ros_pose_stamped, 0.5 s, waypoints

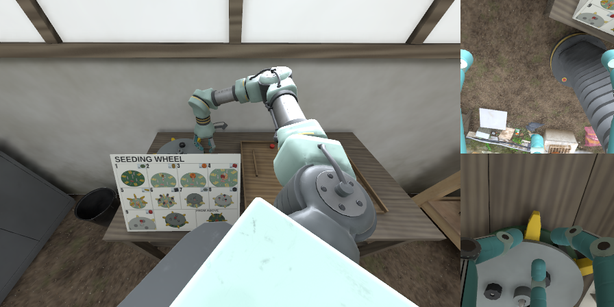R 515 -410 920, 0 0 -100, -34 94 0, 37, tips 0 -27 146, 24 12 146, -22 15 146. L 496 189 1209, 0 0 -100, 0 -100 0, 142, tips 0 82 147, 71 -41 147, -71 -41 147. Base. Head -50 46. Camera 78 -63 1444, 44 -53 -72, -77 -64 0
right_pose: {position: {x: 0.5155, y: -0.4103, z: 0.9196}, orientation: {x: -0.172, y: 0.985, z: -0.001, w: 0.002}}
right_gripper: {position: 0.0373}
right_thumb: {thumb_x: 0.0000, thumb_y: -0.0269, thumb_z: 0.1462}
right_index: {index_x: 0.0236, index_y: 0.0120, index_z: 0.1462}
right_middle: {middle_x: -0.0222, middle_y: 0.0148, middle_z: 0.1465}
left_pose: {position: {x: 0.4956, y: 0.1894, z: 1.2093}, orientation: {x: 1.000, y: 0.000, z: 0.000, w: 0.000}}
left_gripper: {position: 0.1421}
left_thumb: {thumb_x: 0.0000, thumb_y: 0.0820, thumb_z: 0.1466}
left_index: {index_x: 0.0711, index_y: -0.0411, index_z: 0.1465}
left_middle: {middle_x: -0.0711, middle_y: -0.0410, middle_z: 0.1465}
base: {forward: 0.0000, left: 0.0000, turn_left: 0.000}
head: {pan: -0.873, tilt: 0.802}

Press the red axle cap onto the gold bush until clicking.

right_pose: {position: {x: 0.3885, y: -0.5886, z: 0.9036}, orientation: {x: 0.034, y: 0.999, z: -0.001, w: 0.000}}
right_gripper: {position: 0.0383}
right_thumb: {thumb_x: 0.0000, thumb_y: -0.0271, thumb_z: 0.1461}
right_index: {index_x: 0.0237, index_y: 0.0135, index_z: 0.1462}
right_middle: {middle_x: -0.0230, middle_y: 0.0142, middle_z: 0.1465}
left_pose: {position: {x: 0.4960, y: 0.1891, z: 1.2091}, orientation: {x: 1.000, y: 0.000, z: 0.000, w: 0.000}}
base: {forward: 0.0001, left: 0.0000, turn_left: 0.000}
